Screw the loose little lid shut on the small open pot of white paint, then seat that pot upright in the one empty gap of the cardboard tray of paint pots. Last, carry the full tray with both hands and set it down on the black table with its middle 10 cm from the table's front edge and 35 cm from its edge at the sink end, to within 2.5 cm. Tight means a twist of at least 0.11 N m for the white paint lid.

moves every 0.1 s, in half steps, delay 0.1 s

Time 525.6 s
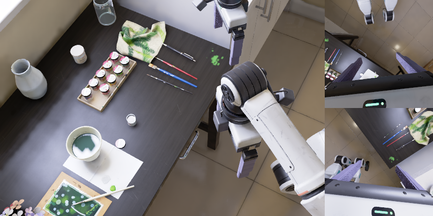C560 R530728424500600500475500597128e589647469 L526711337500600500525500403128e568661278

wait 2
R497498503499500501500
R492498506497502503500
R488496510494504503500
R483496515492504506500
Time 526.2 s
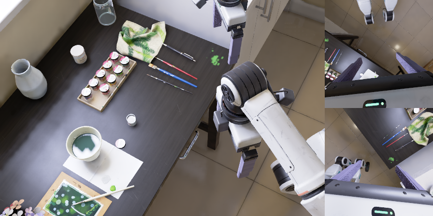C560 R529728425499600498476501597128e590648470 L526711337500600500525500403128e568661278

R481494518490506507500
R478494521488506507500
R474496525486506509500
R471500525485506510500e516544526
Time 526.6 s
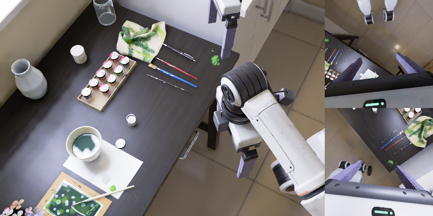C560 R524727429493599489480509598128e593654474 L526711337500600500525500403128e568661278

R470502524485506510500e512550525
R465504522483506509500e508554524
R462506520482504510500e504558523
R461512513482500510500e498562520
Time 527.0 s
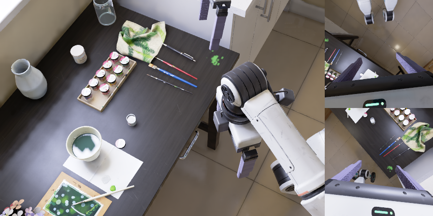C560 R517727435485596477483521596128e596665480 L526711337500600500525500403128e568662278

R458514507482498510500e488566516
R455518499483498509500e479566511
R452518490485494510500e470562505
R448518482488490510500e465558500
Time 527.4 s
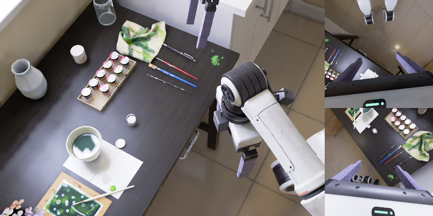C560 R507731435478590463479533592128e593679483 L526711337500600500525500403128e568661278

R445516471489488512500e455550496
R444514464490488510500e451546487
R442506457493486510500e446536482 Le501498499
R443502452498484511500e440524479
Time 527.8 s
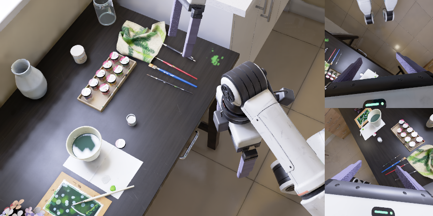C560 R495734428476585453468539587128e583691482 L526711338500600500525500403128e568661278

R439494445500480514500e433514472
R443490444503480514500e437502471
R449484449508482515500e445494471
R450476453510484515500e447486469
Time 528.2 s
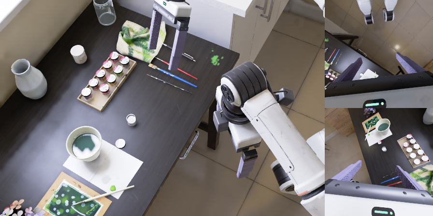C560 R482733417475583450452534581128e570695476 L526711337500600500525500403128e568661278

R453474456512484514500e449478466 Le499500501
R456470459512484514500e456474465
R459466467513488515500e465472470
R465466473515490514500e469468471
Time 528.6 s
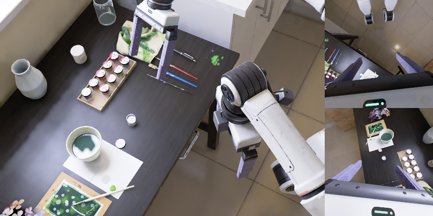C560 R472726407472585455439521576128e558690468 L526711337500600500525500403128e568661278

R468466478513490512500e474470473
R473468482512492511500e482468478
R477470487512494511500e485472481
R481472491510494510500e488478483
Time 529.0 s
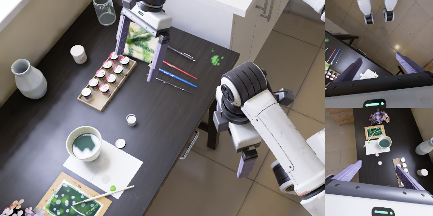C560 R466719403468586461432507573128e552683462 L526711337500600500525500403128e568661278

R487480493507496507500e494480489
R491486495504498504500
R494492497
R497498500501500501500
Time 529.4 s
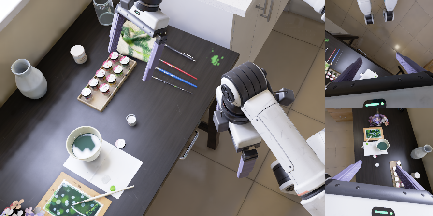C560 R463715401465587465430501571128e550679459 L526711337500600500525500403128e568661278

hold
hold
hold
R500504500 L500504500
R500512500e500512500 L500512500e500512500
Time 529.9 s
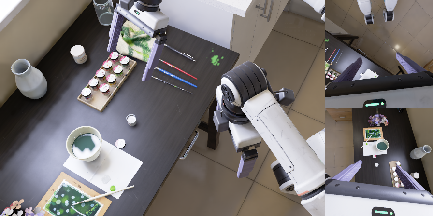C560 R463715401464587465430500572128e550679458 L526711337500600500525500403128e568661278

R500524500e500524500 L500524500e500526500
R500536500e500536500 L500534500e500536500
R500542500e501542501 L500542500e500540500
R500552500e501546501 L500552500e499546499
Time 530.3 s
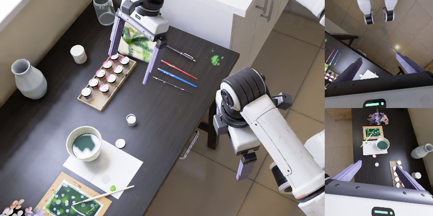C560 R463720401464587465430500572128e550684458 L526716337500600500525500403128e567666278

R500550500e501546501 L500550500e499546499
R500544500e500542500 L500544500e500542500
R500542500e500542500 L500542500e500542500
R500542500e500542500 L500542500e500542500
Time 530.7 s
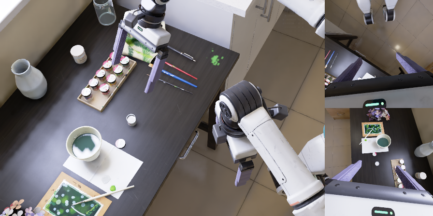C560 R463731401464587465430500572128e550694459 L526727338500600500525500403128e567676277

R500542500e500542500 L500542500e500542500
R500540500e500542500 L500540500e500542500
R500540500e500542500 L500540500e500542500
R500540500e500540500 L500540500e500542500
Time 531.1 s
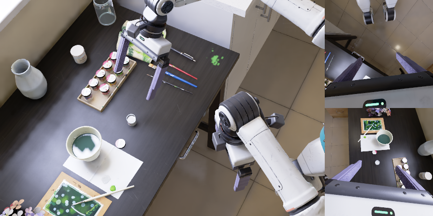C560 R463740401464587465430500572128e550703459 L526736338500600500525500403128e567686277

R500542500e500542500 L500542500e500542500
R500540500e500542500 L500542500e500542500
R500540500e500542500 L500540500e500540500
R500538500e500538500 L500538500e500538500
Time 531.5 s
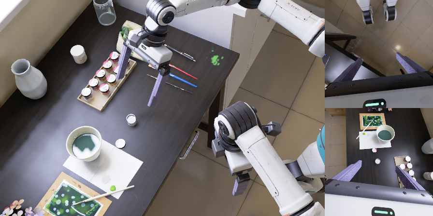C560 R463750401464587465430500572128e550713459 L526746338500600500525500403128e567695277

R500538500e500538500 L500538500e500538500
R500534500e500536500 L500534500e501536501
R500526500e500534497 L500526500e502532504
R500514500e499520499 L500514500e502520504
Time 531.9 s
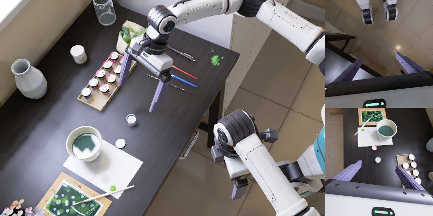C560 R463758401464587465430500572128e550721459 L526754337500600500525500403128e567704277

R500504500
hold
hold
hold
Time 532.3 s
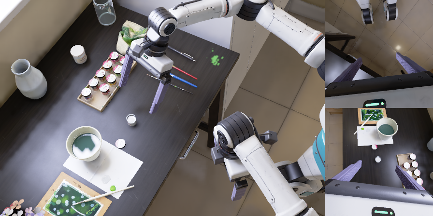C560 R463760401464587465430500572128e550724458 L526756338500600500525500403128e568706278

hold
hold
Re504484501
Re510468501
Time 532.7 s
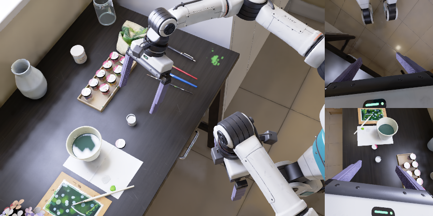C560 R463760401464587465430500572128e550724458 L526756338500600500525500403128e568706278

Re508470500
Re507474498
Re508470497
Re507470496
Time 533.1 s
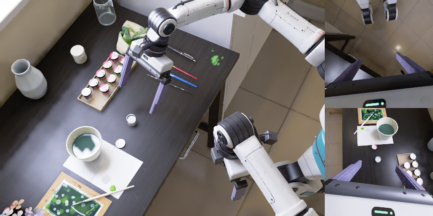C560 R463760401464587465430500572128e552717458 L526756337500600500525500403128e568706278

Re510468495
Re507468493
Re508468491
hold
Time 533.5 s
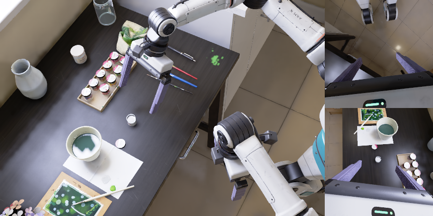C560 R463760401464587465430500572128e554710457 L526756338500600500525500403128e568706278

hold
hold
R494518492500500500460
R485536483500500500460
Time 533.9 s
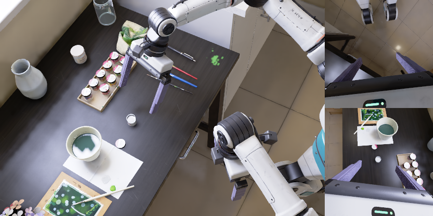C560 R463760401464587465430500572128e555708457 L526756338500600500525500403128e568706278

R478550477500500500460
R475556474
R477552475500500500460
R480544481500500500460
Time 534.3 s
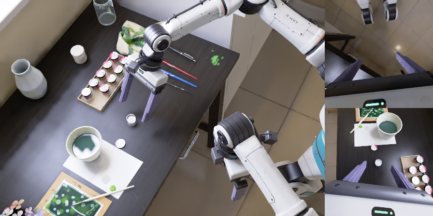C560 R458772396465587465430500571082e550711453 L526756338500600500525500403128e568706278

R485534483499500501474
R488526489
R494514495
hold
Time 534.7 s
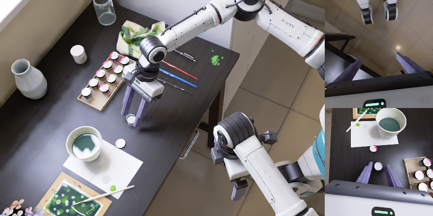C560 R455779393464587465430500572048e546715450 L526756338500600500525500403128e568706278

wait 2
R501500501500500500476
hold
R500500500
hold
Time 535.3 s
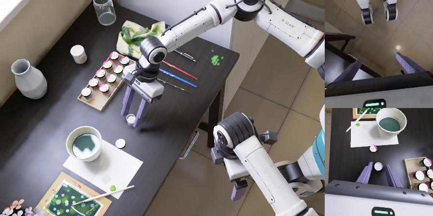C560 R455779392464586465430500571048e546715450 L526756337500600500525500403128e568706278

hold
hold
hold
hold
R500486500 L497502509511490497460
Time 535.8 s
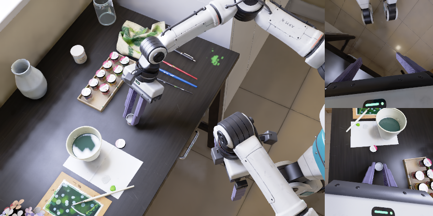C560 R455779392464586465430500572028e546715450 L526756337500600500525500403128e568706278

R500472500 L494506519525478494460
R503458497 L488510527538466489460
R508450497 L486510536546458486500
R517446494 L483510539552454486460
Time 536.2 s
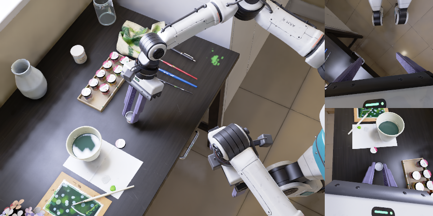C560 R455773392464586465430500571028e547713449 L524757341504598517540515410123e567711273

R528450491 L481508540555452485460
R541462486 L480506539556452484478
R549472483e525476518 L479506537556452484500
R553484481 L476506538555450485500
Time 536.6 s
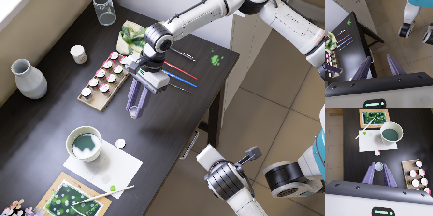C560 R461762390464586465430500572028e550709452 L520759350500583556571539442060e568725259

R557494480 L474502536555450485500
R559500481e519508526 L474502533555452485500
R556500481e516512524 L473502529555452485500e533556459
R549500483 L473502526552454486500
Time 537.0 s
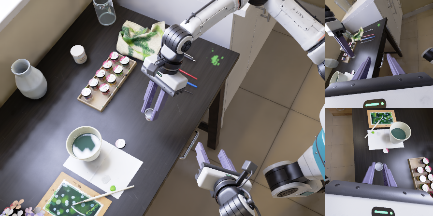C560 R474760386464586465430500572028e556707458 L515760358481554582589544492060e574740246

R542500484 L474502522548458487500
R534500488 L478500518539464490500e510508490
R524500492 L485498513529474492500e504518498
R515502495 L491498513525482494500e507562507
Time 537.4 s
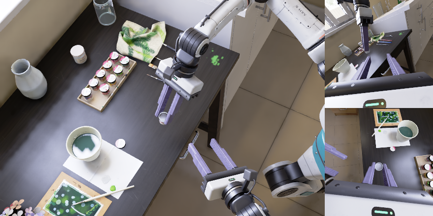C560 R483760383464586465430500572028e559708461 L509761363457527586589531534060e579746241

R511500497 L489500512522482494500
R513500495 L488500507522480494500
R513500495 L479502513525476494500
R514500494 L466504528532470492500
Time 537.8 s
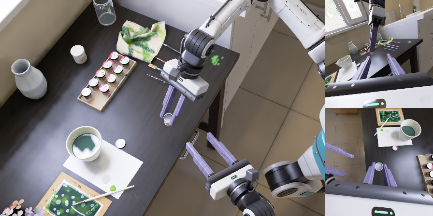C560 R486760382464586465430500572028e560708462 L507761365446514583584519551060e581765246

R514500494 L450506536534468490500
R508500497501500499500 L443510543522476494500e520590625
L445510550e499540603
L453508547e485506571
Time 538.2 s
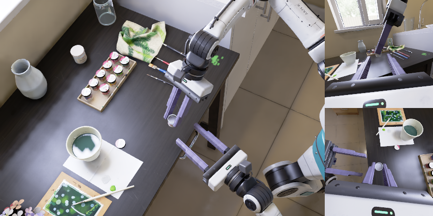C560 R489760381464587465430500572028e560708462 L498762373431501572572500569060e586791269

R500500500 L463506539500498500500e479490546
L473504532e481488532
L481504523e487492520
L490502510e493496510
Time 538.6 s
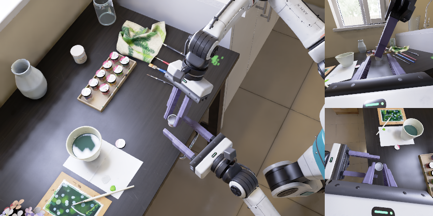C560 R489760381465587465430500572028e560708462 L489763382430500571571500570060e583791281

Le499498501
hold
hold
L500500500500500500460
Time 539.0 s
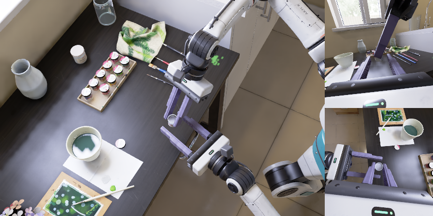C560 R489760381465587465430500572028e560708462 L488764383430500571571500570060e582790282

hold
hold
hold
hold
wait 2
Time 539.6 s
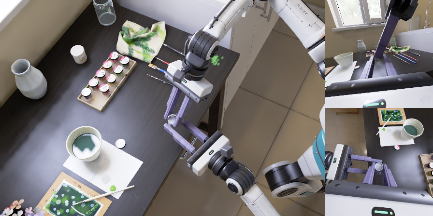C560 R489760381464587465430500572028e560708462 L488764383430500571571500570028e582790282

hold
hold
L499500499500500500490
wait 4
R501500501500500500525
hold
hold
hold
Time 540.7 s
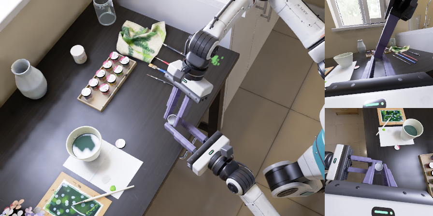C560 R489760381464587465430500572028e560708462 L488764383430500571571500570028e582790282

L500500500
hold
hold
hold
R499482499500500500540
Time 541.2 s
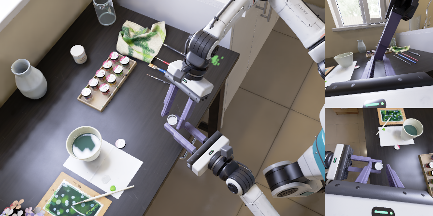C560 R489760381464587465430500572053e560708462 L488764383430500571571500570028e582790282

R496462499500498500540
R487450496503496497540
R471450490507494496540
R447478478512490490540
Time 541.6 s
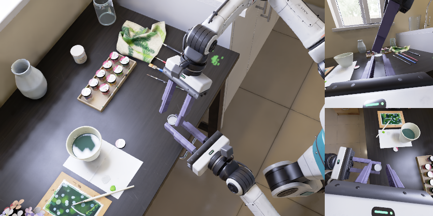C560 R488753380466587465429500571053e559705460 L488764383430500571571500570028e582790282

R428508471517486485540e434474397
R423524469519484485536
R424524470518486490500
R431540474515486490500
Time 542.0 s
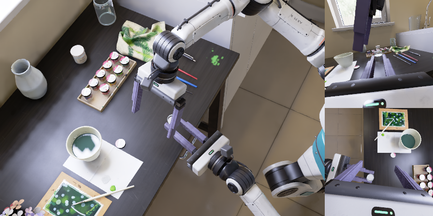C560 R474752374478594473422500563128e547701439 L488764383430500571571500570028e582790282

R440558479515488490500
R453570486512490493500
R466574493510492495500
R474570498507494498500
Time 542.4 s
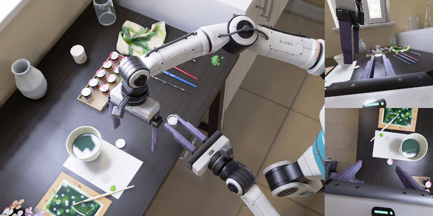C560 R461764369489598482416501554128e535710414 L488764383430500571571500570028e582790282

R480560498506496500500
R484546499506498500500
R489534500504498498500
R493518499
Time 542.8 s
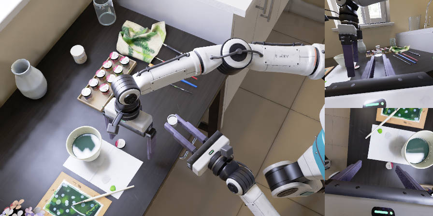C560 R457777369492599486414500551128e532719405 L488764383430500571571500570028e582790282

R497506500
R500500500
hold
hold
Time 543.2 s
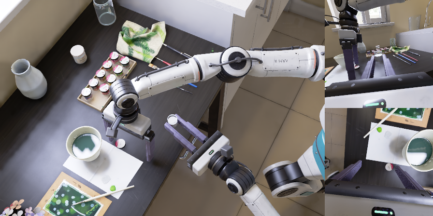C560 R456780369492599487414500551128e532721402 L488764383430500571571500570028e582790282

R500506500
R500516500
R507518498504502498500
R517512491508502497500
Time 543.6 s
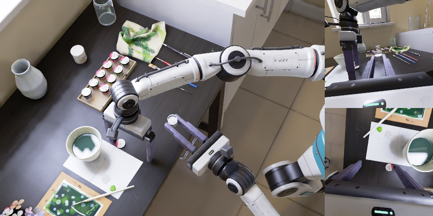C560 R456781368492599487414500551128e532722403 L488764383430500571571500570028e582790282

R524506487510500495500e502488489
R525504485511500494500
R526504484510500493500
R522504485508500494500
